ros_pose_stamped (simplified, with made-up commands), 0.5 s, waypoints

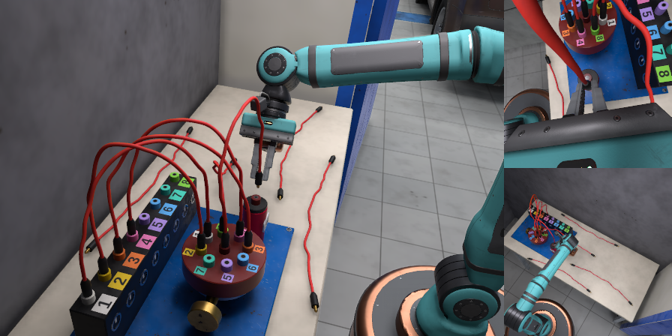R 620 66 167, 7 58 -81, 99 -11 0, 14. Base. Camera 600 834 704, 4 -83 -56, -99 -10 7
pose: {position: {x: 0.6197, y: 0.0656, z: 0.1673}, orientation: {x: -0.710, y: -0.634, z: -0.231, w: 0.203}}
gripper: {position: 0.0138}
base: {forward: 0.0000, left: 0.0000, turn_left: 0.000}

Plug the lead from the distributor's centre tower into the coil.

pose: {position: {x: 0.6207, y: 0.0860, z: 0.1709}, orientation: {x: -0.713, y: -0.606, z: -0.268, w: 0.228}}
gripper: {position: 0.0000}
base: {forward: -0.0001, left: -0.0001, turn_left: 0.000}
